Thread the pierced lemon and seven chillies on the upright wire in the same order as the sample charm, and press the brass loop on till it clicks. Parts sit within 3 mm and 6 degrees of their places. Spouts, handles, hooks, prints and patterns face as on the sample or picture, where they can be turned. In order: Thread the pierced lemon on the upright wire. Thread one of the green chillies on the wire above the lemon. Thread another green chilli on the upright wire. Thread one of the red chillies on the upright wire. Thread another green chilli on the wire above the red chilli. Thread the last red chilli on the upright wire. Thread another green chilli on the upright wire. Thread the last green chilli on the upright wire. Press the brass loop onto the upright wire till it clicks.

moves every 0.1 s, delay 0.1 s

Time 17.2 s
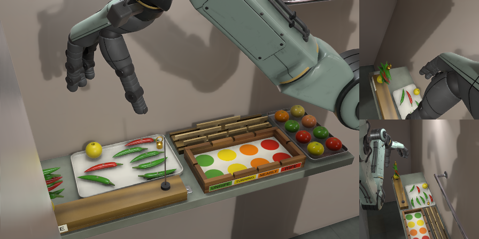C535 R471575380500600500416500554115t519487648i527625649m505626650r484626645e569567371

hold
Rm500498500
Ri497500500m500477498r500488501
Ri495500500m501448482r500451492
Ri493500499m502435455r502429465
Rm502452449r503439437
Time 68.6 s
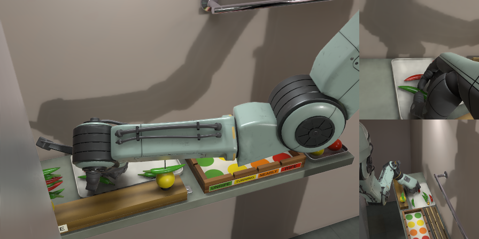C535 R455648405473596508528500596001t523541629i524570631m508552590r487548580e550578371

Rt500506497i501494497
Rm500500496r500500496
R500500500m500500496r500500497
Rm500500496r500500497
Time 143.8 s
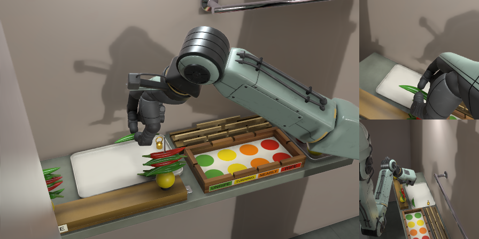C535 R483609398475596487464503593001t523541628i525569631m508554577r487551568e592592373

R527490490
R518498494
R509501497
R502501499t501505498i501496498
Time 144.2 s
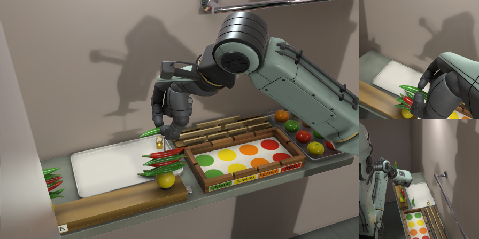C535 R494605394475596487465503593001t522541628i524569631m508554576r487552568e599592372

R500501500499500499500t500503499i500497499m500500501r500500501
Rm500499503r500499502
R500500500r500499503
Rm500499503
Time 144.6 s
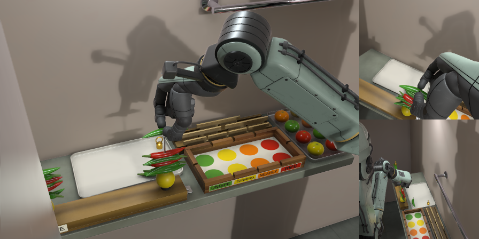C535 R494606394476596487465504593001t522541629i524569631m508553578r487551569e598592372

R500501499500499500500
R500503499500497500500
R500507500500497500500
R500509500500498500500
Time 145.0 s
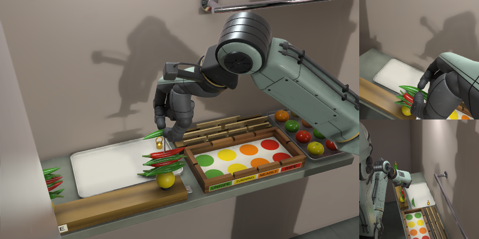C535 R494607394476596486462504592001t522541629i524569631m508553580r487551571e599592372

R500511500
R500514500
R500518500
R500521500t501504499
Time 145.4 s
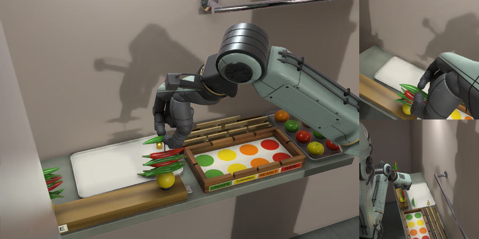C535 R494612394476596486461504592001t522541629i524569631m508553580r487551571e602592372

R501517500i501496498
R501511500t501505498m500501498r500500498
R500506500t500505498i501495498m500501497r500501498
Rr500501497
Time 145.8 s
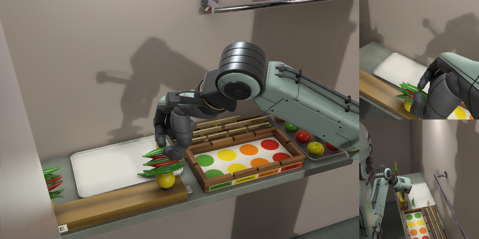C535 R494618394476596486461504592000t523542629i525569631m508553579r487551570e604592372

Rt500506498i501494498m500500498
hold
Rt500505498i501496498
R500501500t500502499i500499499
R500500500t500499500i500501500m500500501r500500501
hold
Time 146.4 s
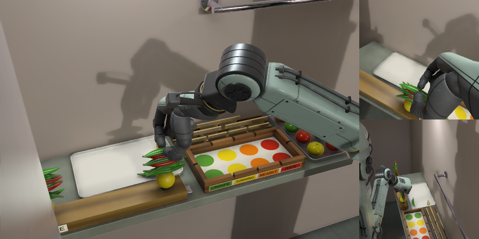C535 R494618394476596486461504592001t523542628i525570631m508553576r487552568e604592372

Rt500498500i500501500
Ri500501500
R501499500t500496500i499504500
R504494501t500495500i499507500m500499503r500499503
R508488504500499500500i499506500m500500507r500498506
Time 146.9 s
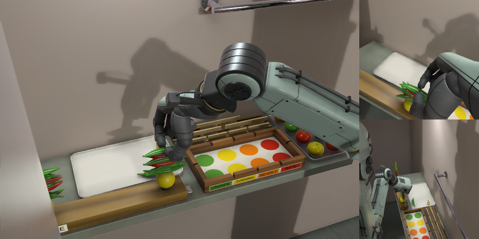C535 R495617394476596486461504592007t523538628i524574631m508553578r487551569e605592372

R510483509501494500500t499498500m500500507r500499506
R510481513501488500500m500500507r500499506
R504488513500485501500m500499506r500499505
R497496512500483501500i500499500
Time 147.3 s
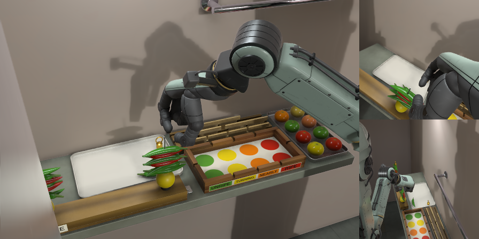C535 R499610398478596483447503585010t522536628i523577631m508553587r487549577e607592371

R492502511501481500500r500499503
R490505510501481500500
R490506510500482501500
R490507509500482501500
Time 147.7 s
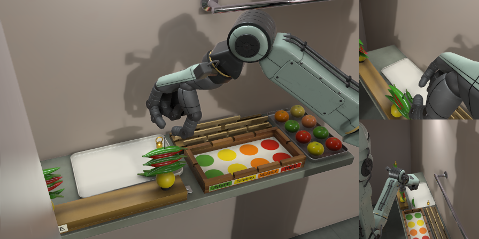C535 R495612403484596478425503566010t522536628i524577631m508552589r487548580e603592371

R489507509501482501500
R489507509501482501500
R488508509500482501500
R489510509500482501500
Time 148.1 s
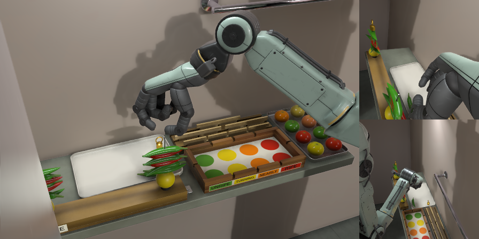C535 R490615407490596474409502542010t522536628i524577631m508552589r487548580e596592375

R489513509500482501500
R489515508500482501500
R489520508501482501500
R490526508501483501500
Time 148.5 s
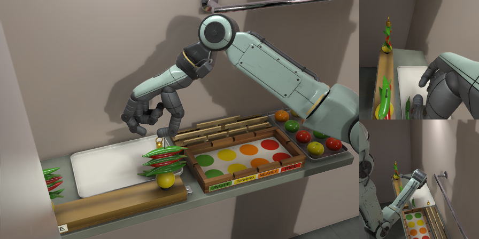C535 R485622410496596473401500514010t522536628i524577631m508552589r487548580e588591381

R492533506500487500500
R495537504500492500500
R498531502
R500520501
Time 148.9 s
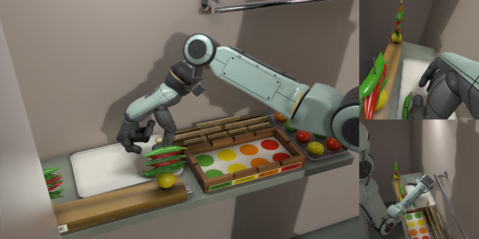C535 R483637412500596472400500500010t522536628i524577631m508552589r487548580e584590384

R501510500
hold
hold
hold
R500504494
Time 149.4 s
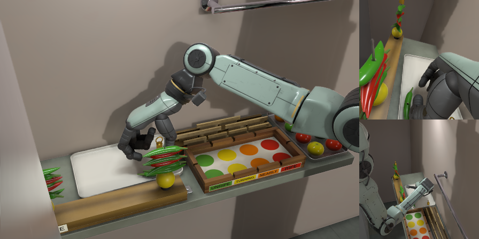C535 R483640412500596473400500501010t522536628i524577631m508552589r487548580e584590384

R500509489500499500500
R500512488
R499512489
R499511494
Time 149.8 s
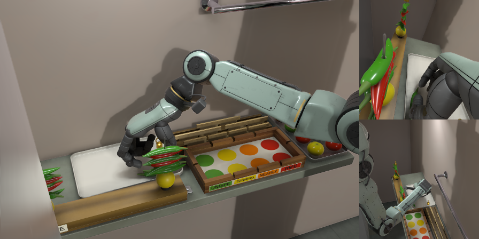C535 R483644408500596473400500500010t522536628i524577631m508552589r487548580e586590382

R498509500
R494504507
R489502513
R487501515t500500501
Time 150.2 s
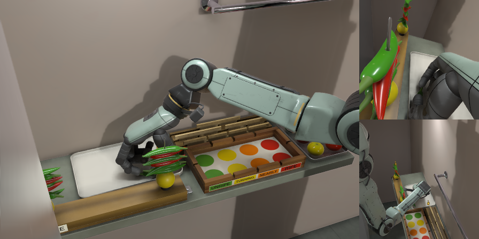C535 R481646409500596473400500500009t523536628i524577631m508552589r487548580e583590384

R488500515t499501501i500498500
R492493510500502500500t499500501i500499500
R498486504500504500500t500502500i501497499m500500499r500500498
R503485501501510500500t501505498i501495498m500500496r500500496
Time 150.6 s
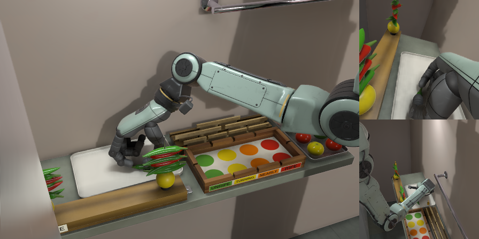C535 R477645414500596472400500502008t522536629i524575631m508552589r487548580e579589387

R507490501501518499500t501506498i501494498
R508495501501522498500t500501501i500501501m500500502r500500502
R507497502501523498500m500500503r500500503
R507498502501523498500
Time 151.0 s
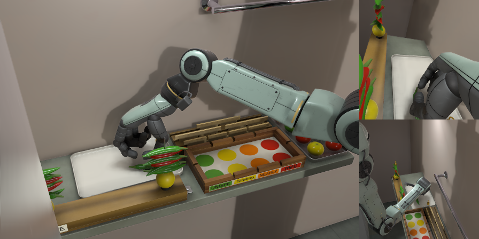C535 R479640415494596474404502529002t523540628i524572630m508552587r487548578e587591380

R508498502501523498500i499501500m500501501
R508498502500523498500
R508498501500522498500
R507498501500523497500
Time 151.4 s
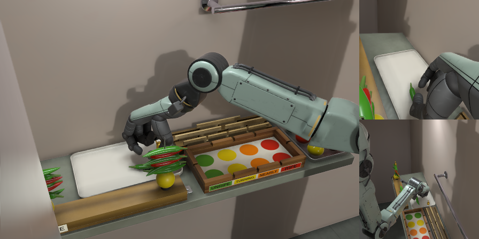C535 R483640416489597478421505561005t523539629i524574630m508553589r487548579e593592376

R507499502500523497500
R507498502500523498500
R508498502499523498500
R507498502499522498500
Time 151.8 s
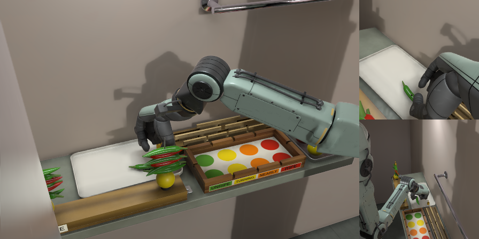C535 R486639417485597482448507585006t523539629i524574630m508553589r487548579e595592375

R506498501499520498500
R504499501499514498500
R502499501499509499500
hold
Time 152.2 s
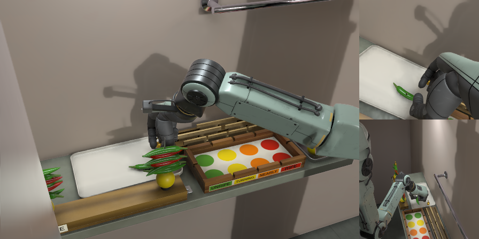C535 R488638418482597485472510595006t523539629i524574630m508553589r487548579e593592375

R501500500500501499500
hold
hold
R497506498
